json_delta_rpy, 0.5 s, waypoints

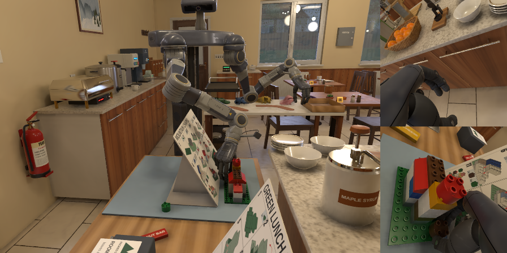R 498 -238 45, 0 0 -100, 30 -95 0, 23, tips 16 28 124, 24 67 125, 6 66 125, -10 43 56, -22 42 51. L 370 463 244, 0 0 -100, -97 24 -1, 42, tips 15 -18 124, 24 -75 126, 7 -75 125, -10 -40 66, -22 -40 59. Base. Camera 1182 -913 548, -78 56 -29, 59 81 -3

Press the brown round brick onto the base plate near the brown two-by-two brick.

{"right": {"position": {"x": -0.6, "y": 1.0, "z": -7.4}, "grip": 0.09, "thumb": {"thumb_x": 3.5, "thumb_y": 28.1, "thumb_z": -11.0}, "index": {"index_x": -1.9, "index_y": -16.8, "index_z": -5.8}, "middle": {"middle_x": -0.3, "middle_y": -12.1, "middle_z": -4.5}, "ring": {"ring_x": -0.4, "ring_y": -0.5, "ring_z": 0.5}, "little": {"little_x": 0.7, "little_y": -0.8, "little_z": 0.7}}, "left": {"position": {"x": 0.1, "y": 0.1, "z": 0.0}, "thumb": {"thumb_x": -0.7, "thumb_y": 0.1, "thumb_z": 0.0}, "index": {"index_x": 0.0, "index_y": 0.1, "index_z": 0.0}, "ring": {"ring_x": -0.1, "ring_y": -0.2, "ring_z": -0.4}, "little": {"little_x": 0.7, "little_y": -0.1, "little_z": -0.5}}, "base": {"forward": -0.1, "left": 0.1, "turn_left": 0.0}}
